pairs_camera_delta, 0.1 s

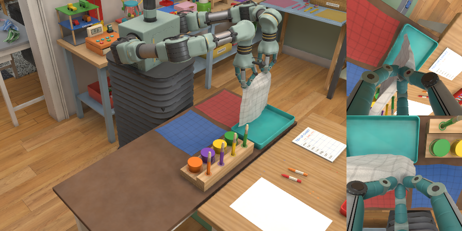R 307 -136 1476, 8 85 52, -97 20 -16, 10, tips 0 -21 144, 12 -1 146, -3 -6 146. L 438 -212 1579, 8 85 52, 97 -19 16, 4, tips 0 -1 146, 8 -11 148, -11 -11 141. Base. Camera 1009, -1 -81 -59

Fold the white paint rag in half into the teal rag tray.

R: position x=+0 y=+3 z=+8 rotation rx=+0.0 ry=+0.0 rz=+0.1 grip=+12 thumb thumb_x=+0 thumb_y=+15 thumb_z=-7 index index_x=-29 index_y=-10 index_z=-19 middle middle_x=+28 middle_y=-8 middle_z=-23 | L: position x=-2 y=+1 z=+11 rotation rx=+0.1 ry=-0.1 rz=-0.1 grip=+11 thumb thumb_x=+0 thumb_y=-20 thumb_z=-14 index index_x=-28 index_y=+22 index_z=-23 middle middle_x=+10 middle_y=+10 middle_z=-7 | base forward=+0 left=+0 turn_left=+0.0
